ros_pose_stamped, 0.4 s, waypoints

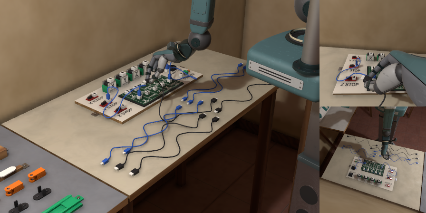R 517 235 142, 13 53 -84, 98 -21 2, 3, tips 15 35 124, 15 63 126, 7 44 65. Base. Camera -654 1175 867, 67 -56 -49, -65 -76 -1
pose: {position: {x: 0.5174, y: 0.2348, z: 0.1419}, orientation: {x: -0.744, y: -0.604, z: -0.226, w: 0.173}}
gripper: {position: 0.0034}
thumb: {thumb_x: 0.0152, thumb_y: 0.0353, thumb_z: 0.1244}
index: {index_x: 0.0153, index_y: 0.0630, index_z: 0.1256}
middle: {middle_x: 0.0068, middle_y: 0.0443, middle_z: 0.0653}
base: {forward: 0.0000, left: 0.0000, turn_left: 0.000}

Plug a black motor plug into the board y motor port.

pose: {position: {x: 0.5942, y: 0.1593, z: 0.1466}, orientation: {x: -0.794, y: -0.543, z: -0.232, w: 0.145}}
gripper: {position: 0.0000}
thumb: {thumb_x: 0.0153, thumb_y: 0.0415, thumb_z: 0.1233}
index: {index_x: 0.0162, index_y: 0.0560, index_z: 0.1235}
middle: {middle_x: 0.0068, middle_y: 0.0444, middle_z: 0.0653}
